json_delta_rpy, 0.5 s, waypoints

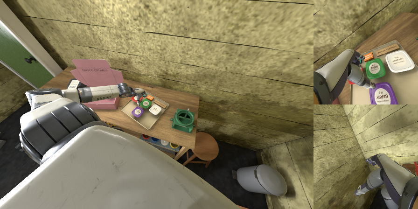R 327 -483 396, 87 32 -36, 44 -84 33, 96, tips 15 -12 123, 21 106 124, 4 106 125, -13 107 122, -28 104 102. L 458 428 105, 4 -15 -99, -99 -16 -2, 62, tips 15 6 124, 15 -100 126, 6 -44 74, -10 -41 65, -22 -39 59. Base. Head 36 54. Camera 109 42 753, 47 34 -81, 58 -81 0

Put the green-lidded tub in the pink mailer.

{"right": {"position": {"x": -0.3, "y": 0.0, "z": 0.2}}, "left": {"position": {"x": 18.3, "y": -26.5, "z": -24.1}, "rotation": {"roll": 0.9, "pitch": 1.5, "yaw": -10.6}, "grip": 0.64, "thumb": {"thumb_x": 0.0, "thumb_y": -0.4, "thumb_z": 0.1}, "index": {"index_x": 0.0, "index_y": 0.4, "index_z": 0.2}, "middle": {"middle_x": 0.0, "middle_y": 0.0, "middle_z": 0.1}, "ring": {"ring_x": 0.0, "ring_y": 0.1, "ring_z": -0.7}, "little": {"little_x": 0.6, "little_y": -0.1, "little_z": -0.7}}, "base": {"forward": -0.1, "left": 0.3, "turn_left": 0.0}}
